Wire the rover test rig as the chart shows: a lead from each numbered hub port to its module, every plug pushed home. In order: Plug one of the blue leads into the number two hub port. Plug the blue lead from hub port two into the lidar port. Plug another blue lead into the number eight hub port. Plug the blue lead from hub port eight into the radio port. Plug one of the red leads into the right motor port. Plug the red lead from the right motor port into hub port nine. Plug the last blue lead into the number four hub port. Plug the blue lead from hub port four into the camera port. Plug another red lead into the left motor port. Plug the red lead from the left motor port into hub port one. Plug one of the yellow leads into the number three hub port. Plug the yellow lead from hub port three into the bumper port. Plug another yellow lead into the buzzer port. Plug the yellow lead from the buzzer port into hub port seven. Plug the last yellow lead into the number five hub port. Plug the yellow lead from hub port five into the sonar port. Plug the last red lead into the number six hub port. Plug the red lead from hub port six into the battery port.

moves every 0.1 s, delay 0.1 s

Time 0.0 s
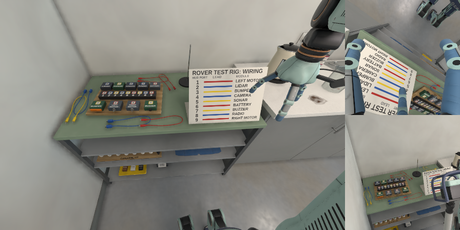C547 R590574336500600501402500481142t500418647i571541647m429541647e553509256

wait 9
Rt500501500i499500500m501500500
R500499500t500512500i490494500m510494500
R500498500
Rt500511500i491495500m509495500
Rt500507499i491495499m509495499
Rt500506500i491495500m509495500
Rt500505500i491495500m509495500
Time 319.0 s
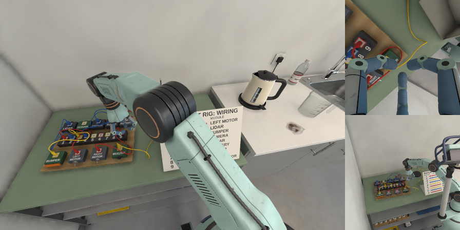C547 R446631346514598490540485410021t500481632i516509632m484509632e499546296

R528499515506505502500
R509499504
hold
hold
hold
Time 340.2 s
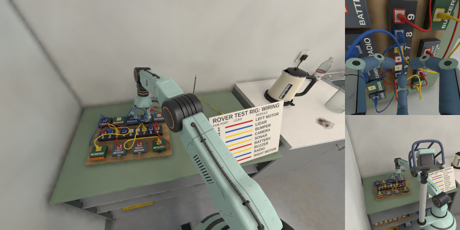C547 R458643374490595469466468411028t500477633i519511633m481511633e508572318

hold
R500478500t500499500i501501500m499500500
R501456500t500499500
R505449500
R511455503500502499500
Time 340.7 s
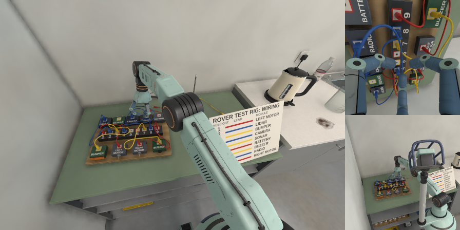C547 R458630374490595469466468411029t500477633i519511633m481511633e508569318

R523476512499514496500
R535498521498526492500
R541509525498531490500
R542511525498532490500
R544511523498533490500
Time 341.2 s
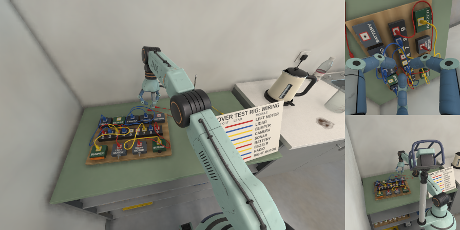C547 R472623382490595471437471428029t500477633i519512633m480511633e515570321

R545512521499533490500
R546512520499533490500
R546512519499532490500
R546513518500532491500
R547512515500533491500
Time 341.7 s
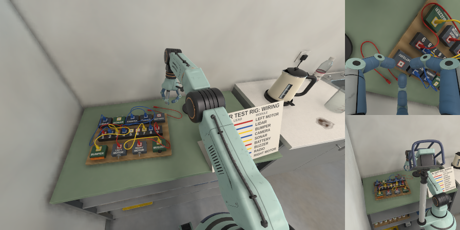C547 R499630395490596475402487487029t500477633i519512633m480511633e530571327

R548511513500533491500
R545511511500530492500
R528507507500519495500
hold
hold
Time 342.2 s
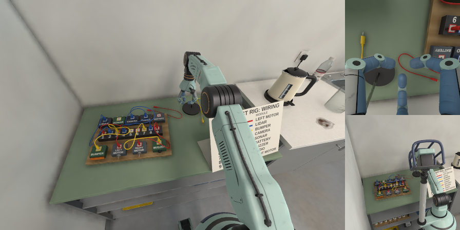C547 R520635400491597478406499535030t500477633i519512633m480511633e538569328

R499500500
hold
B500504500
B500512500
B501520500
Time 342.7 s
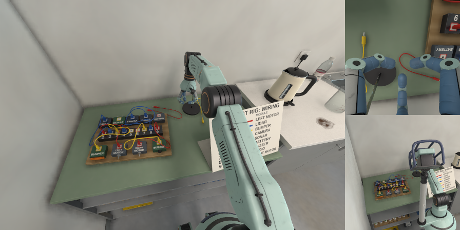C547 R519635401491597479406499535030t500477633i519512633m480511633e536569328

B501526500
B501529500
B501528500
B501523500
B501516500
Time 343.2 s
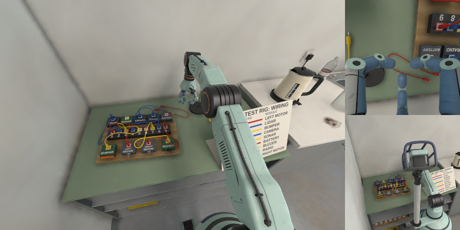C547 R520635401491597479406499535030t500477633i519512633m480511633e538569328

B500508500
hold
hold
hold
hold
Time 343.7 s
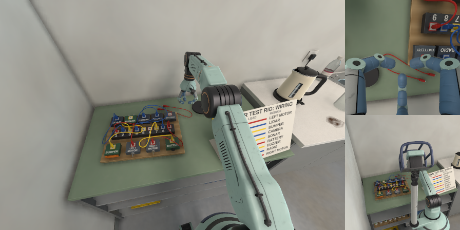C547 R520635401491597479406499535030t500477633i519512633m480511633e538569328

hold
hold
hold
R520506501499514497500
R540513501498527493500
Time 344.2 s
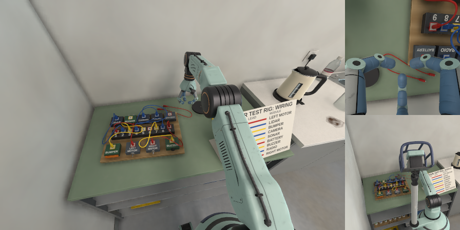C547 R523636401491597479409501542030t500477633i520512633m480511633e540568328

R550516500497532492500
R549517500498532492500
R547518500499532492500
R546520499499532491500
R546523498499532490500
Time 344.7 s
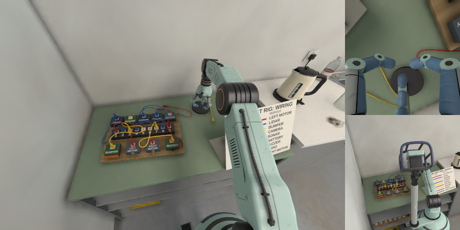C547 R547645401493598480446513583030t500477633i520512633m480511633e550567328

R544527498498532490500
R542530499498532490500
R538530500499529490500
R523518500500518493500
R508506499
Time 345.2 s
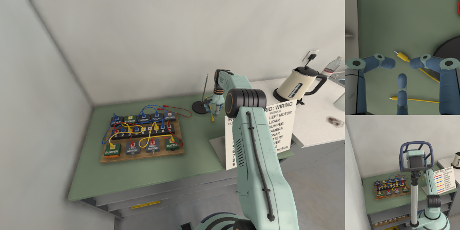C547 R569660400498598479503521598030t500477633i519512633m480511633e560574330

hold
hold
R499510497
R499521494500499500500
R499524492
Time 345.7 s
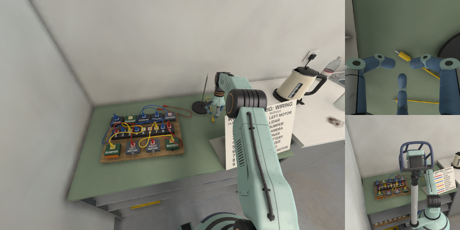C547 R570663399499598479505521598030t500477633i520512633m480511633e561574330

R500523492
R500518494
R500514496
R500510499
R500508500
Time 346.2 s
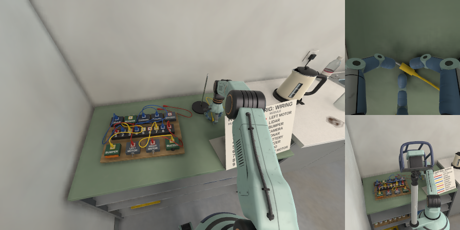C547 R570674396499598479505521598030t500477633i520512633m480511633e561576331

hold
hold
R500503499t500505500i496498500m504498500
hold
Rt500505500m504498500
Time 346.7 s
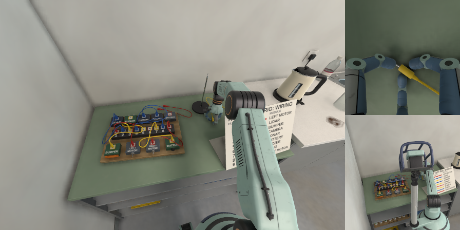C547 R570675396499598480505520598023t500480633i517510632m483509632e561576331

Rt500504500i497498501m504498501
R500502500t500503500i497498501m504498501
Rt500503500i497498501
Rt500498500i496498501m504498501
Rt500500499i499500499m502500499
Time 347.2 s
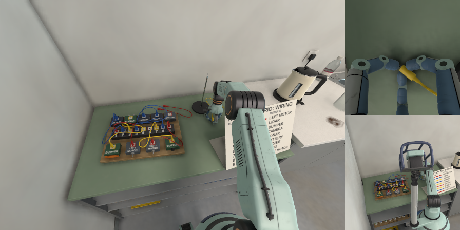C547 R570675396499598480505520598015t500484633i513507632m487507633e561577331

Rt500503498i496498497m505498497
Rm505498496
R500498499t500505498i494497497m506498496
R500494500i494497497m506497496
R500489500i493497496m507497496
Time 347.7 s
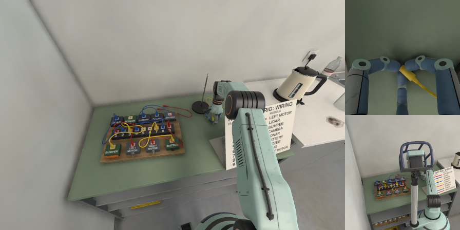C547 R570674396499598479505521598011t500487631i513506631m488506631e561576331

R500486500i492497495m508497495
R500487500t500503499m509497495
R497489499i492497495
R480488492501505500500
R462486484501509500500i491497495
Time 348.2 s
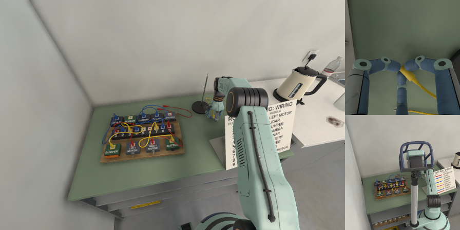C547 R566667395498598480508520598010t500488631i512506631m488505632e559569328

R455489478501510500500
R455495475500510500500
R458501471499510500500
R460505469499509500500m509498494
R461506467499508501500i491498494
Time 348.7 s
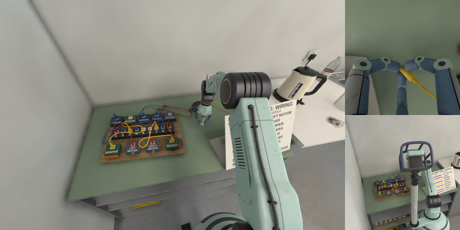C547 R545665382496598481524520595010t500488631i512506631m488505632e550555323

R465508469499506501500
R479513480499504501500
R493518494i491498495
R500517500
R501512501
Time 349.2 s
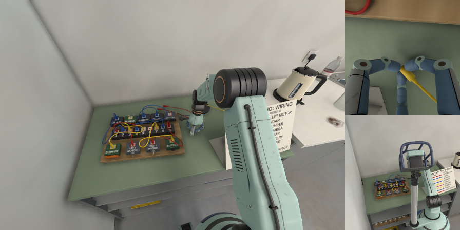C547 R532673371493598480532521592010t500488631i512506631m488505632e543552320

R500506500
Rm510498494
hold
Rm510499494
Rt500501499i493498496m507499496
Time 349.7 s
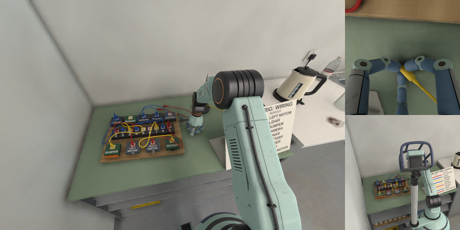C547 R532674371493598480532521592010t500488631i512506631m488506632e543553321

Ri497499499m503499499
Rt500499500i501500500m499500500
R500501500t500497500i503502500m497501500
Rt500494500i504503499m496503499
Rt500491501i507505500m493505500
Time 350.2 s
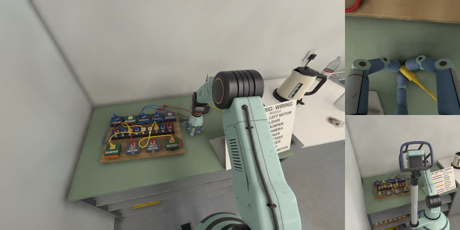C547 R532675371493598480532521592016t500485631i515508632m486507632e543553321

Rt500492502i505504501
R500498500i503502501m496503501
R500497500t500498501
Rm500501500
hold
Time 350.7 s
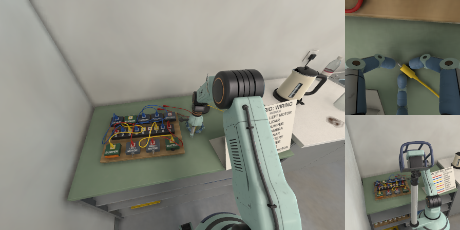C547 R532674371493598480532521593029t500477633i519511632m480511632e543552321

hold
R500483500t500504500i497498500m503498500
R501467502499500500500t500503499i498499499m503499499
R506471513494503502500t500503500i498499500m503498500
R511486525487506504500t500502499i497499499m503499499
R513493529485506506500t500499500i501500500m500500501
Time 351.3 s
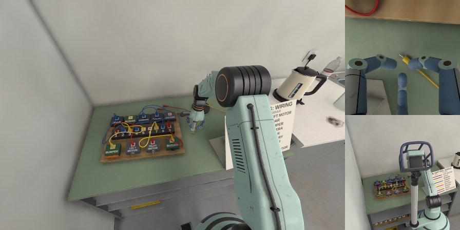C547 R534663375490596475534527590024t500480632i517510632m483510632e546554323

R513493525486506506500t500502499i497498499m503498499
R508496513492504504500t500499501i500500501m500500501
R503500503t500502499i497498499m503498498
R500500500499500500500t500500501i501501501m499501501
hold
